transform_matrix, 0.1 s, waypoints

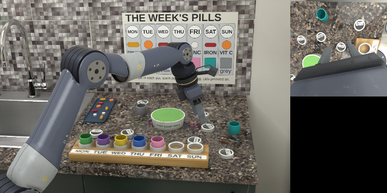R 554 -395 957, 12 -29 -95, -92 -38 0, 54. Base. Camera -657 -502 1535, 90 21 -39, 21 -98 -4
matrix: 0.365 -0.924 0.118 0.554 -0.878 -0.383 -0.286 -0.395 0.309 0.001 -0.951 0.957; gripper: 0.054
base: 0.000 0.000 0.000

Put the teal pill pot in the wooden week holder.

matrix: 0.340 -0.924 0.175 0.604 -0.825 -0.382 -0.416 -0.450 0.451 -0.003 -0.892 0.943
